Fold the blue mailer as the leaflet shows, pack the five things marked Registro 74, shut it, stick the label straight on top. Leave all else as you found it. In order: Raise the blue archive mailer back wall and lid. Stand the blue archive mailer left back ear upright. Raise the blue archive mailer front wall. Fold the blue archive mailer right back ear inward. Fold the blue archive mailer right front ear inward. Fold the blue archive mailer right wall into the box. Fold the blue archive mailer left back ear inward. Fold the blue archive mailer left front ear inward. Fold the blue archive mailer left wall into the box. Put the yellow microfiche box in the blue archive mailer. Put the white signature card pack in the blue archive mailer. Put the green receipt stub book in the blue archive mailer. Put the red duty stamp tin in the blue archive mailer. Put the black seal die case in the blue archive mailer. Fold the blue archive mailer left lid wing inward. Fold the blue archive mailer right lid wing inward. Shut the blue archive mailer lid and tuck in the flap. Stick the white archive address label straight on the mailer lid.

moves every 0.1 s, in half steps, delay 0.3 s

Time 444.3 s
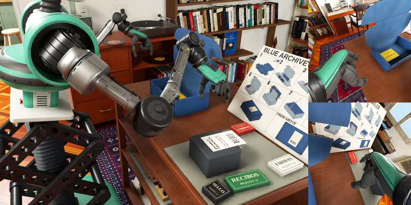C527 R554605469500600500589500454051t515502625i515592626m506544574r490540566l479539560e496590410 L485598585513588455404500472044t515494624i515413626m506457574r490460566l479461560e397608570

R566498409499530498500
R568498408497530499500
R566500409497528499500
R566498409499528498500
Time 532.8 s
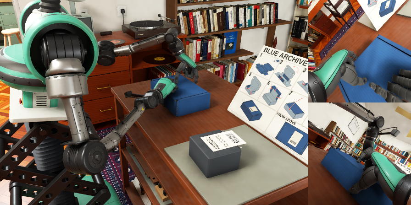C527 R514622522539564566535423553074t516485622i515604624m506544574r490540566l479539560e449616402 L534618537480597488403478487046t513491625i513405624m506456570r490459562l479460557e442590562

hold
R515504504t486511501
R513506503t485512501 L497514495
R509506500500500496500 L502508499498502501500
R504504498t486512501 L507502501
R499502498501498497500 L509498500500500500500
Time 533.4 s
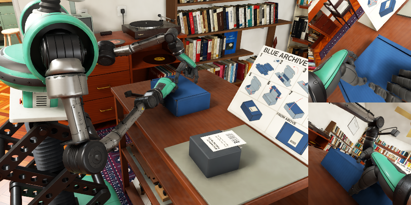C527 R515621522540563566535423553076t515483621i515604624m506544574r490540566l479539560e449616402 L534618537480597488403478487046t513491625i513405624m506456570r490459562l479460557e442590562

R494500496502498499500t493509501 L507492501
R491500496500498500500t496508501 L508488503
R484488486500500500500t505501502i500496501 L511474504t500503500i501503501m500500504r500500502l500500502
R473458460500504500500t509498501i500490501 L511442504i501503500
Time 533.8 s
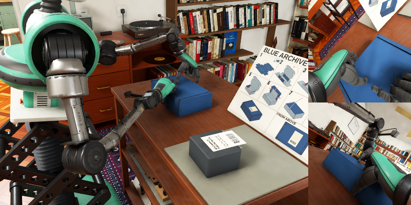C527 R514622522539564566535423553072t507488621i515604624m506544574r490540566l479539560e448616402 L535618538479597488404477486045t515492625i514407625m506456570r490459562l479460557e443589562

R470440448t510496501i500488501e471480452 L511428504
R479458463499504498500i500488500e494480461 L505450502r500500502l500500501
Rt502498500i500488500e515486477 Li500499500
R501502502500500500500i500488500e524490486 Ll500501501
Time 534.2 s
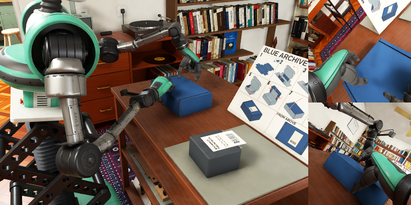C527 R510617516540564566537423553065t511490623i515597625m506544574r490540566l479539560e445615398 L538610539479597488403478487045t515494625i515412625m506456574r490459564l479460558e445586561

R505494493500506500500i500488500e506496490 L496500506499508498500t500498499i500507500
R511476468501522497500i500488500e461504502 L488492513500522496500t500493499i500513500
R518464451501536497500t500505502i500499500m500500499r500500499l500500499e421514517 L480486519499534494500t500491499i500513500
R526466449501540497500t500506502i500499500m500499500r500500501l500499500e407518537 L478482522498538492500t500489500i500512500
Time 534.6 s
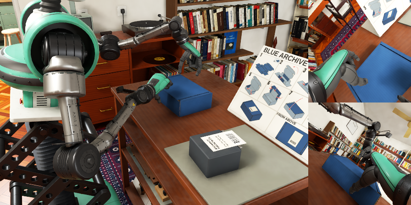C527 R509613514541564565537423553060t515488623i515582625m506544574r490540566l479539560e446612392 L538606539479597488403478487045t515495625i515412625m506456574r490459566l478461559e447583561

R530474454499542498500t500511501i500497500r500500501e409520554 L478484524497538490500t500489500i500505500
R536480455498542496500t500513501m500500501r500500501e418516563 L480488523499538489500t500490500i500504500
R537480457498544496500t500510500e438512560 L479488521500540491500t500501500i500502500
R537480457498544496500t500509500e461510553 L479486521498540492500t500502500i500504500m500500498r500500499l501500499
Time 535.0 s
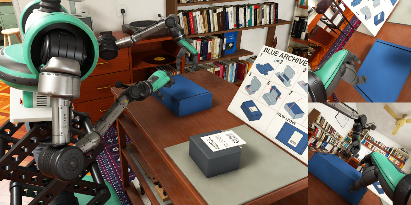C527 R513607504556563554547422542053t515492624i515577626m506543574r490540566l478539559e435614395 L534603543482598492402483509027t515484624i515427625m506456574r490459566l478461560e444583566

R535478458500542496500t500509500e484510544 L478484524498540492500t500498500i500502500m499500500r500500501l501500500
R538478459500542496500t500509500e503510537 L480484523498538492500t500497500i500502500m500500499r499500500
R538478459501542497500t500509500e521512530 L480486523498538492500t500496500m500500499r500500499l500500499
R538476459499544498500t500510500e537512524 L479486521498538492500t500497500i499500500m500500501r499500500l500500501
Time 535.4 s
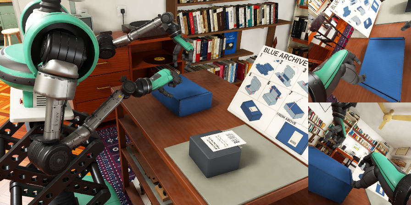C527 R521603495570562535556422528037t515505625i515572626m506543574r490540566l478539560e423616406 L530601547487599496407489536023t515481624i515430625m506456573r491459565l479461559e440584570

R538480459498542496500t500501500i500498500e548512521 L478488522500538491500i500502500m500500501l500500499
R538482459498542496500t500501499i500497499m500500498r500500498l501501499e556510519 L478484522500540491500t500499500i500499500r500500501l500500501
R537488457498542496500t500504500i499500500m499500500r500500499l501500500e563508515 L478486524498540492500t500499500
R539488456498542496500t500505499i500498499m500500499e568504515 L478484524498538492500i500499500
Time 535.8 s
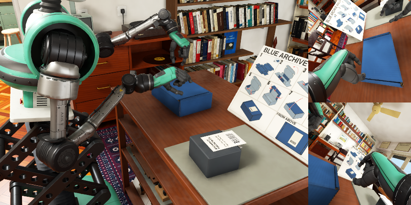C527 R529599485578561514560421510026t515517625i515572626m506543574r490540566l478539560e426619411 L526598552492600499420495560018t515477624i515431625m506456573r490460565l479461559e437583574

R539490456498542496500i500499500m500500499r500500499l500500499e570500514 L483488520499532494500
R539494456499542498500t500503500i500501500m500500501r500500501l500501500e563500522
R538496454497542499500m500500501e561498523 L497498504
R539500454497542499500r500500501l500500501e552496528
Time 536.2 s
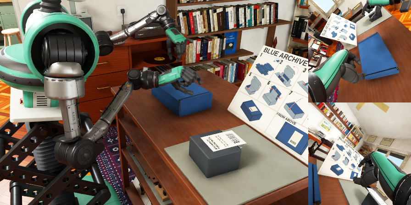C527 R537596476580559490558419493022t515520624i515570625m506543573r490540566l479539560e438620414 L522595557499600500439500579017t515476624i515430625m506456574r490460566l479461560e436581576

R539500454497542499500e549494527 L500498500500500500500
R539502454497542499500e555490524
R539500454496540497500e553490525
R539500454496540497500e543490532
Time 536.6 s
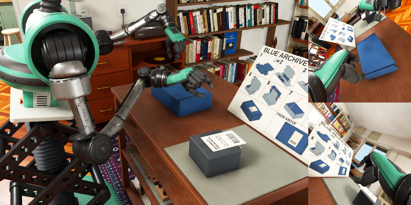C527 R544596466575558467553418478020t515522625i515571625m506543574r490540566l479539560e450620418 L522594558499600500443500582017t515476624i515430625m506456574r490460566l479461560e436581577

R539500454499542498500e537490539
R539500454499542498500
R541502453499540498500
R540502451497540499500
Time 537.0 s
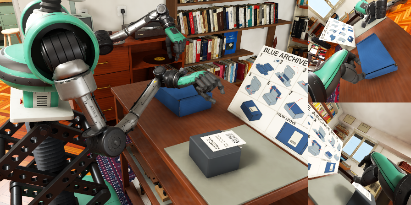C527 R552596455563556446544417465020t515522625i515571625m506543574r490540566l478539560e460618424 L522594558499600500443500582017t515476624i515430625m506456574r490460566l479461560e436581577

R542502450497540499500
R540504451496542497500
R541516448498540496500
R542538446499538498500
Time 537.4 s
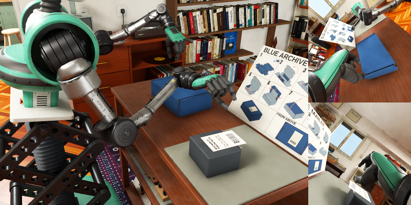C527 R560597445545555429531416455020t515522625i515571625m506543574r490540566l478539560e469614432 L522594558499600500443500582017t515476624i515430625m506456574r490460566l479461560e436581577

R536556451499530498500
R522566467500518500500
R508568480
R503562487
